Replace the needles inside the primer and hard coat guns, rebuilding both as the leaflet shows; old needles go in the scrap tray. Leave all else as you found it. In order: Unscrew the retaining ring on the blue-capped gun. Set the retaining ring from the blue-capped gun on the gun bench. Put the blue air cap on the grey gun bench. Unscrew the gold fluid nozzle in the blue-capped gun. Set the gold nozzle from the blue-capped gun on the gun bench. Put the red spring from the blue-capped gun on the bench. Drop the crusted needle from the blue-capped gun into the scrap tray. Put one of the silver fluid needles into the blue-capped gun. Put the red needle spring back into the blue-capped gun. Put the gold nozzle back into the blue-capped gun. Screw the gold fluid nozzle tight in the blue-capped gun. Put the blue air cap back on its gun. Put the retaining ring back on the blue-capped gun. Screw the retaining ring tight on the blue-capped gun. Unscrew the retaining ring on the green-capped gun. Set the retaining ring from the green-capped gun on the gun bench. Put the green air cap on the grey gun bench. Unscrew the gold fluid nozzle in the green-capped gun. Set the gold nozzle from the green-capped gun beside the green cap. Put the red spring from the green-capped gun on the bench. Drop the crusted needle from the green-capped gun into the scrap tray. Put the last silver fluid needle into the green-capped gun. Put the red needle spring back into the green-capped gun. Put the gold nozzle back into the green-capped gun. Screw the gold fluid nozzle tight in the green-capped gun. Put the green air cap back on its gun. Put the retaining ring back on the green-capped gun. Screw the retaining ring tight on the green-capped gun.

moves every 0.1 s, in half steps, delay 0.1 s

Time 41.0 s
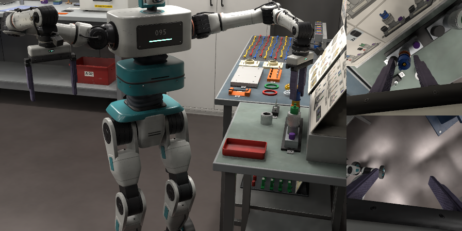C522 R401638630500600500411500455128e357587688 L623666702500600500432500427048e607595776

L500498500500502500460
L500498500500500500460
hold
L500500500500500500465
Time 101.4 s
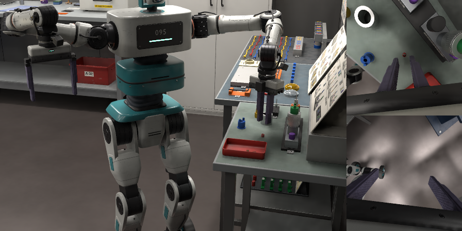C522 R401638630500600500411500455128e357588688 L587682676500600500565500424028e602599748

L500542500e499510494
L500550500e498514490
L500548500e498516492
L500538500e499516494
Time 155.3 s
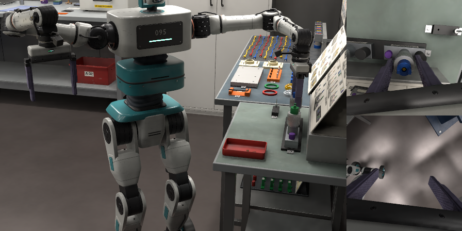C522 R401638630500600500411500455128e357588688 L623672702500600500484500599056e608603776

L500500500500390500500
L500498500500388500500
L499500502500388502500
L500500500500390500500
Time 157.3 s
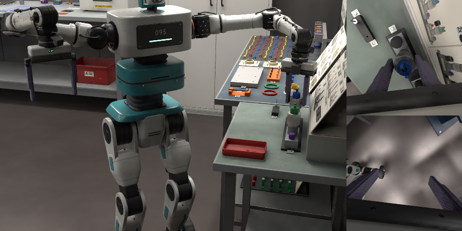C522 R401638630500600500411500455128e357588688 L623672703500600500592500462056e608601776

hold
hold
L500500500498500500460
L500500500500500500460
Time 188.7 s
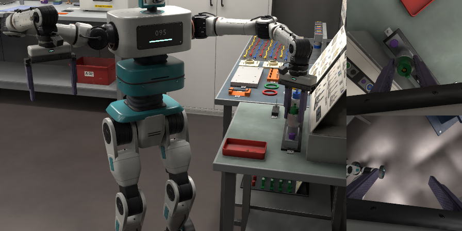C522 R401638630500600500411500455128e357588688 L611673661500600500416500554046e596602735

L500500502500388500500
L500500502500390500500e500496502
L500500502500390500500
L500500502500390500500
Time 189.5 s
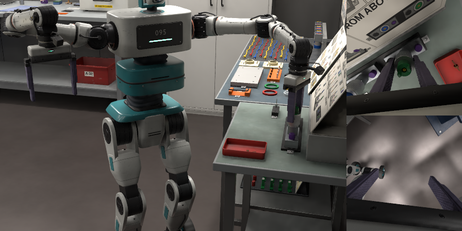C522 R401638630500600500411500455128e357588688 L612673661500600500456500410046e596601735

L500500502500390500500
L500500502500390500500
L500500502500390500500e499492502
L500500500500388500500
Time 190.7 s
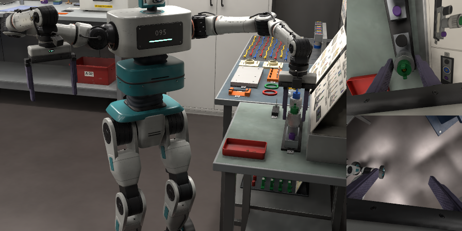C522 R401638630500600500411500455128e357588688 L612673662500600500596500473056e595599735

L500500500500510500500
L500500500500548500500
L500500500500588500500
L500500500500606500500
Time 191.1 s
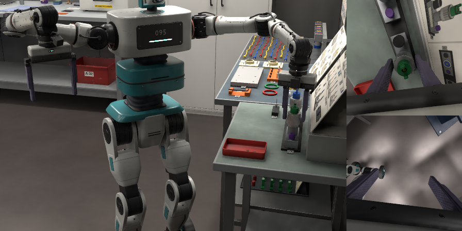C522 R401638630500600500411500455128e357588688 L611673662500600500581500441056e595600735

L500500500500610500500e500500502
L500500500500610500500
L500498500500610500500
L500500502500610500500
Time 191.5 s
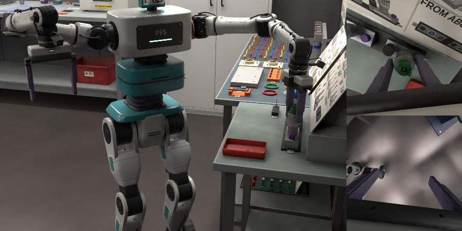C522 R401638630500600500411500455128e357588688 L611673662500600500511500401056e596600735

L500500500500610500500e500498498
L500502500500610500500
L500500498500612500500
L500500500502610500500
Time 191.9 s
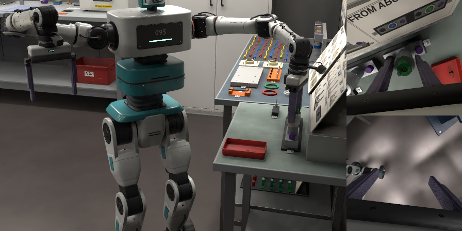C522 R401638630500600500411500455128e357588688 L612673662500600500434500425056e596601735

L500500500500610500500e499500496
L500500500500610498500
L500500500500610498500
L500500500500610500500
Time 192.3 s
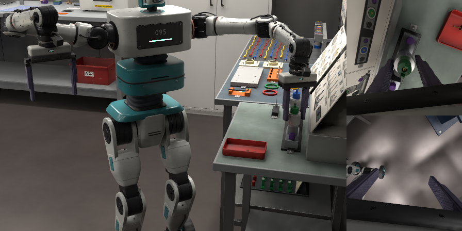C522 R401638630500600500411500455128e357588688 L611673662500600500400500499056e596602735

L500500500500610500500e500500502
L500500502500610500500
L500500500500612500500
L502500500500612500500
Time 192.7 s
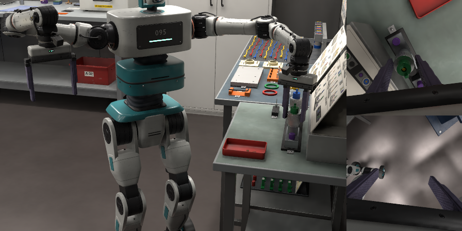C522 R401638630500600500411500455128e357588688 L612672662500600500432500574056e596603735

L500500500500610498500e501498498
L500500500500610498500
L500500500500610500500
L500502500500610500500
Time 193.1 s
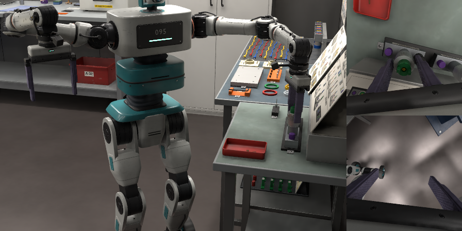C522 R401638630500600500411500455128e357588688 L612673662500600500509500600056e596603735

L500500498500610500500e499498502
L500500500500610500500
L500498500500602500500
L500500500500564500500
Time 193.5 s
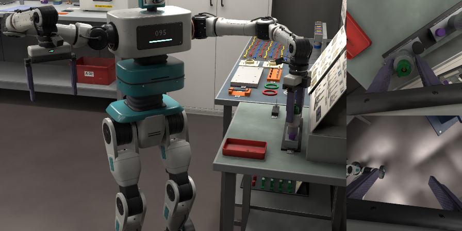C522 R401638630500600500411500455128e357588688 L611672662500600500578500562056e596604735

L500500500500524500500
L500500500
L500500500500498500460
L500500500500498500460
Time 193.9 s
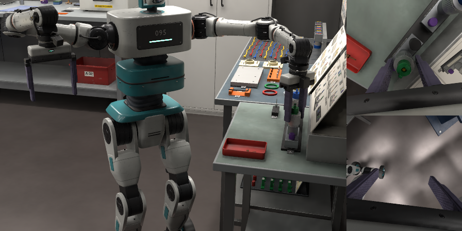C522 R401638630500600500411500455128e357588688 L612673662500600500584500554056e596604735

L500500500500500500460
L500500500500500500460
L500500500500500500490
L500500500500500500490
L500500500500500500490
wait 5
L500500500500454500500e500494498
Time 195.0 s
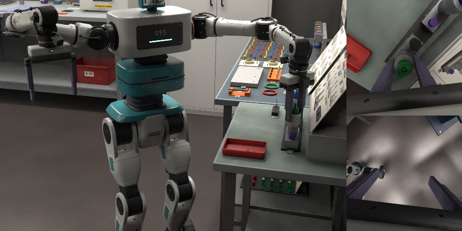C522 R401638630500600500411500455128e357588688 L611673662500600500584500554045e596604735

L500500500500406500500
L500500500500390500500
L500500500500390500500e500498498
L500500500500390500500
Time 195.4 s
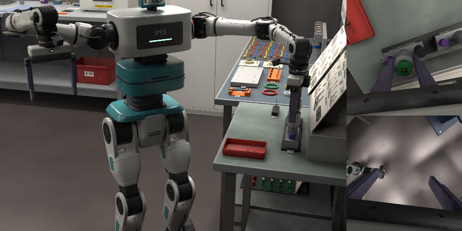C522 R401638630500600500411500455128e357588688 L611673662500600500524500597045e596603735

L500500502500390500500e500494502
L500500502500390500500
L500500502500390500500
L500500502500388500500e500494500
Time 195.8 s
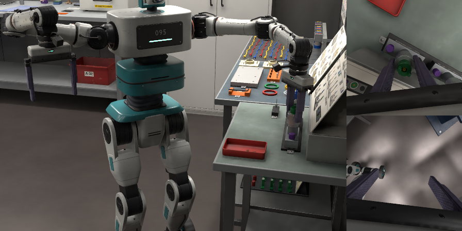C522 R401638630500600500411500455128e357588688 L611672661500600500445500583045e596603735

L500500502500388500500
L500500502500390500500
L500500502500390500500
L500500502500390500500e500494500
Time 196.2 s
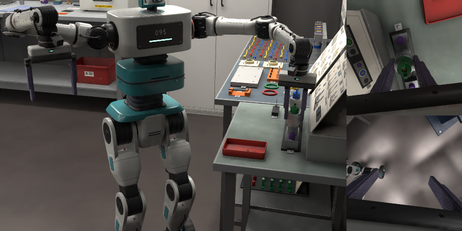C522 R401638630500600500411500455128e357588688 L611672661500600500401500515045e596602735

L500500502500390500500
L500500502500388500500
L500500502500388500500e500494500
L500500502500390500500
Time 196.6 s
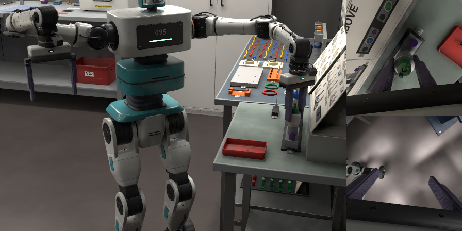C522 R401638630500600500411500455128e357588688 L611672661500600500423500436045e596601735

L500500502500390500500
L500500502500390500500e500494500
L500500502500390500500
L500500502500388500500
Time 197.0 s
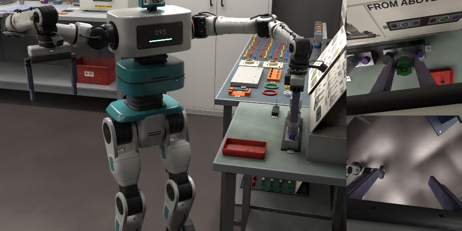C522 R401638630500600500411500455128e357588688 L612672661500600500495500400045e596600735

L500500500500388500500
L500500500500390500500e498492500
L500500500500390500500
L500500500500390500500
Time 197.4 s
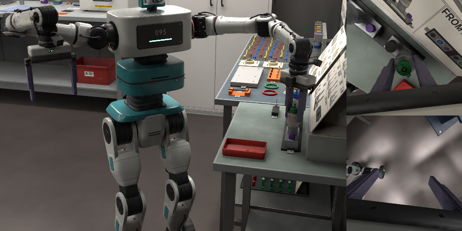C522 R401638630500600500411500455128e357588688 L611672662500600500571500430045e595600735

L500500500500396500511e498492500
L500500500500436500500
L500500500500478500500
hold
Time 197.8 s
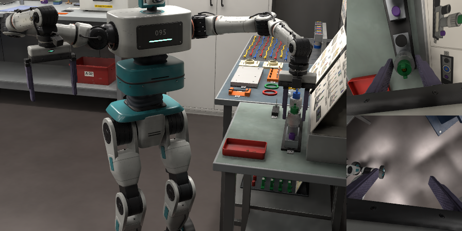C522 R401638630500600500411500455128e357588688 L611672662500600500596500472056e595599735

L500500500500508500500
L500500500500546500500
L500500500500588500500
L500500500500608500500
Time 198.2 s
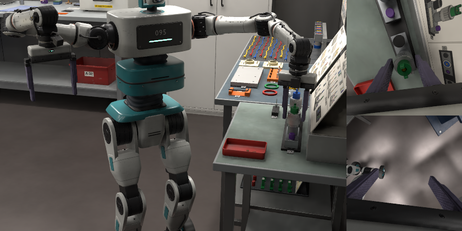C522 R401638630500600500411500455128e357588688 L611672662500600500581500442056e595599735

L500500500500610500500e500502502
L500500500500610500500
L500498500500610500500
L500500502500610500500e501502498
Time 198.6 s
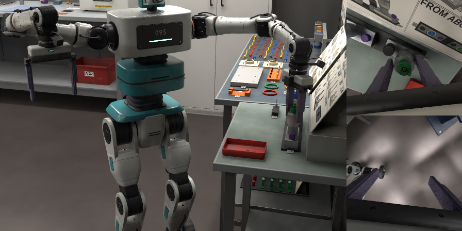C522 R401638630500600500411500455128e357588688 L611672662500600500511500401056e596601735

L500502500500610500500
L500500500500610500500
L500500500500612500500e500502500
L500500500500612500500
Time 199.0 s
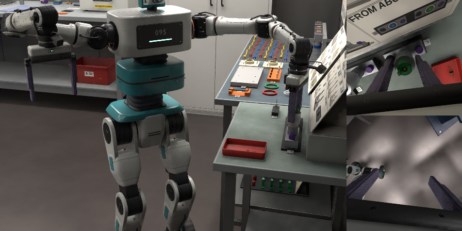C522 R401638630500600500411500455128e357588688 L611672662500600500434500425056e596601735

L500500500500610498500
L500502500500610498500
L500500500500610500500e499498496
L500500500500610500500
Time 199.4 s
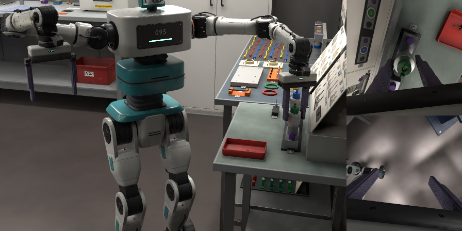C522 R401638630500600500411500455128e357588688 L612672662500600500400500499056e596602735

L500498498500610500500
L500500500500610500500
L500500500500610498500e500498502
L500500500500610498500
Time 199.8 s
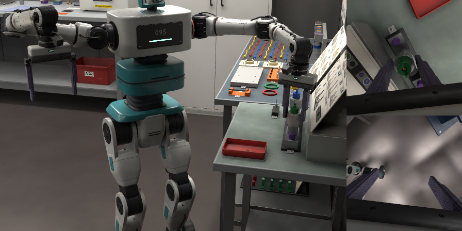C522 R401638630500600500411500455128e357588688 L611672662500600500432500573056e596602735

L500500500500610500500
L500500500500610500500
L500500500500612500500e500500500
L500500500500612500500
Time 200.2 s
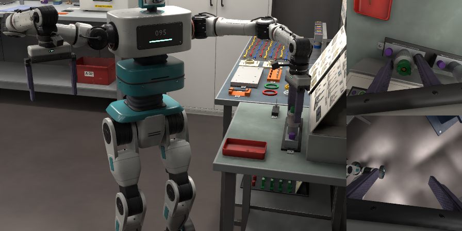C522 R401638630500600500411500455128e357588688 L611672662500600500509500600056e596603735

L500500500500610500500
L500502500500610498500e501498504
L502500500500602500500
L502498500500564500500
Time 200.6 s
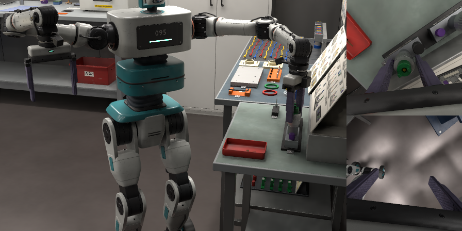C522 R401638630500600500411500455128e357588688 L612672662500600500579500562056e596603735

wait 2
L500500500500500500460
L500500500500500500460
L500500500500500500460
hold
